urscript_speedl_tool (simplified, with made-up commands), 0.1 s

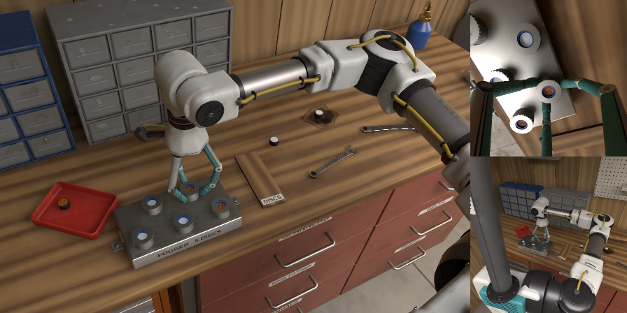R -73 676 545, 0 100 0, 42 0 91, 35, tips 0 -24 199, 19 16 199, -23 9 199. Camera 725, 3 72 69, 100 -4 0

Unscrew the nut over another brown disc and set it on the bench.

speedl(in_tool([0.004, -0.008, 0.001, 0.01, 0.00, -1.06]), a=5)
rq_move(225)
set_thumb([0.000, 0.020, -0.010])
set_index([-0.011, -0.019, -0.010])
set_middle([0.032, 0.003, -0.011])
